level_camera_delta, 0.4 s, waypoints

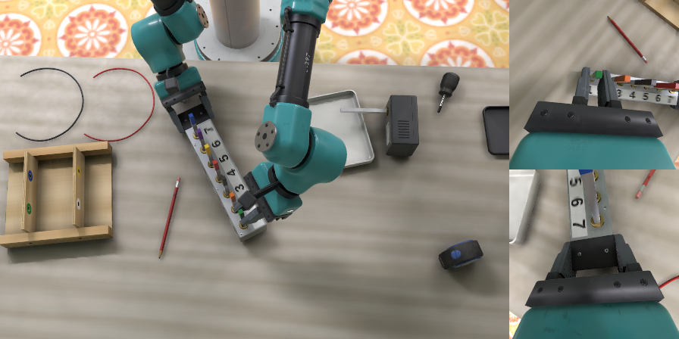R -166 1112 507, 37 57 -73, -89 0 -45, 60. L -47 1024 277, -63 70 -33, -46 1 89, 17. Camera 1140, -3 94 33, 100 3 0

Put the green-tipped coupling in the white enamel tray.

R500504500503499502490 L500500501500500500483
